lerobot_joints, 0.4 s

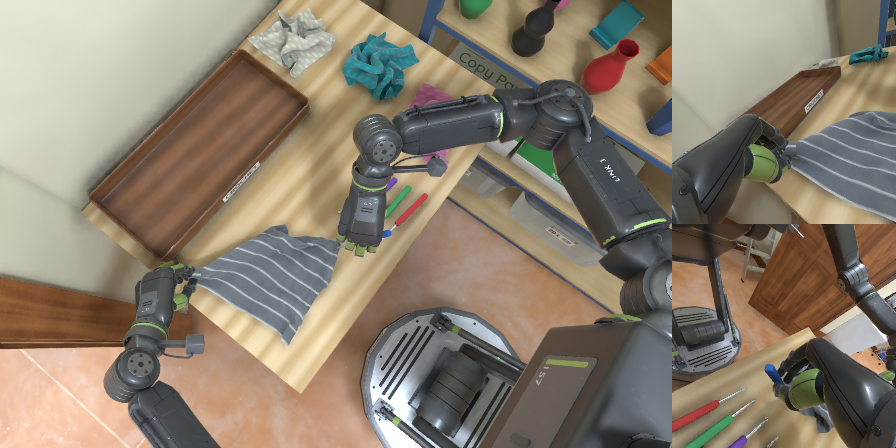R joints 77 39 -78 90 115 -79 -70, 437 -103 84, 0 1 -100, -46 89 1, 6, tips 17 38 123, 21 61 125, 4 57 124, -13 54 121, -28 56 110. L joints 63 30 -51 52 99 -56 -33, 659 162 60, 0 -40 -92, -77 59 -26, 0, tips 16 -44 122, 21 -57 125, 4 -54 124, -12 -52 122, -27 -54 109. Torso joints 381. Base. Camera 375 97 933, 14 -21 -97, -81 -59 1
{"right_j1.pos": 77.1, "right_j2.pos": 38.8, "right_j3.pos": -78.3, "right_j4.pos": 90.5, "right_j5.pos": 114.6, "right_j6.pos": -79.2, "right_j7.pos": -69.6, "right_grip.pos": 7, "right_thumb_x.pos": 17.2, "right_thumb_y.pos": 37.6, "right_thumb_z.pos": 123.2, "right_index_x.pos": 20.7, "right_index_y.pos": 60.5, "right_index_z.pos": 125.4, "right_middle_x.pos": 3.8, "right_middle_y.pos": 57.3, "right_middle_z.pos": 124.0, "right_ring_x.pos": -12.8, "right_ring_y.pos": 54.4, "right_ring_z.pos": 121.5, "right_little_x.pos": -27.7, "right_little_y.pos": 56.2, "right_little_z.pos": 109.5, "left_j1.pos": 62.9, "left_j2.pos": 29.7, "left_j3.pos": -51.0, "left_j4.pos": 52.3, "left_j5.pos": 98.7, "left_j6.pos": -55.5, "left_j7.pos": -32.8, "left_grip.pos": 0, "left_thumb_x.pos": 15.7, "left_thumb_y.pos": -43.7, "left_thumb_z.pos": 122.2, "left_index_x.pos": 21.1, "left_index_y.pos": -56.7, "left_index_z.pos": 125.2, "left_middle_x.pos": 4.2, "left_middle_y.pos": -54.1, "left_middle_z.pos": 123.9, "left_ring_x.pos": -12.5, "left_ring_y.pos": -51.7, "left_ring_z.pos": 121.7, "left_little_x.pos": -27.4, "left_little_y.pos": -53.5, "left_little_z.pos": 109.5, "t1.pos": 381.4, "forward.pos": 0.0, "left.pos": 0.0, "turn_left.pos": 0.0}

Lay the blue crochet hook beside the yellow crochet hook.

{"right_j1.pos": 76.4, "right_j2.pos": 42.8, "right_j3.pos": -77.5, "right_j4.pos": 92.7, "right_j5.pos": 112.6, "right_j6.pos": -74.3, "right_j7.pos": -62.6, "right_grip.pos": 0, "right_thumb_x.pos": 18.3, "right_thumb_y.pos": 42.1, "right_thumb_z.pos": 121.9, "right_index_x.pos": 20.7, "right_index_y.pos": 55.2, "right_index_z.pos": 123.3, "right_middle_x.pos": 3.8, "right_middle_y.pos": 57.3, "right_middle_z.pos": 124.0, "right_ring_x.pos": -12.8, "right_ring_y.pos": 54.9, "right_ring_z.pos": 121.5, "right_little_x.pos": -27.7, "right_little_y.pos": 56.2, "right_little_z.pos": 109.5, "left_j1.pos": 62.9, "left_j2.pos": 29.7, "left_j3.pos": -51.0, "left_j4.pos": 52.2, "left_j5.pos": 98.7, "left_j6.pos": -55.5, "left_j7.pos": -32.8, "left_grip.pos": 0, "left_thumb_x.pos": 16.6, "left_thumb_y.pos": -51.3, "left_thumb_z.pos": 119.3, "left_index_x.pos": 20.2, "left_index_y.pos": -50.6, "left_index_z.pos": 122.6, "left_middle_x.pos": 4.3, "left_middle_y.pos": -53.0, "left_middle_z.pos": 123.4, "left_ring_x.pos": -12.5, "left_ring_y.pos": -52.5, "left_ring_z.pos": 121.8, "left_little_x.pos": -27.4, "left_little_y.pos": -53.5, "left_little_z.pos": 109.5, "t1.pos": 381.4, "forward.pos": 0.0, "left.pos": -0.1, "turn_left.pos": 0.0}
